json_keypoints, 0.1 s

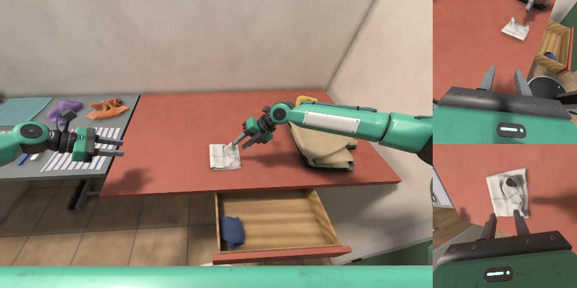R 601 -98 922, 5 58 -81, 1 -81 -58, 36. L 519 332 993, 32 -76 -57, -92 -39 0, 41. Base. Head 0 48. Camera 133 1 1445, 67 0 -75, 0 -100 0
{"right": {"points": [594.9, -167.3, 1019.1, 600.6, -74.7, 937.9, 601.1, -120.5, 905.2]}, "left": {"points": [481.2, 423.0, 1061.2, 491.4, 320.4, 992.7, 547.5, 343.9, 992.8]}, "base": [0.0, 0.0, 0.000], "head": [-0.001, 0.839]}

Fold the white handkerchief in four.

{"right": {"points": [599.7, -139.7, 1025.8, 603.1, -56.2, 935.2, 603.4, -105.2, 907.5]}, "left": {"points": [480.9, 422.9, 1061.4, 491.4, 320.3, 992.9, 547.4, 343.9, 993.0]}, "base": [0.0, 0.1, 0.000], "head": [-0.003, 0.839]}
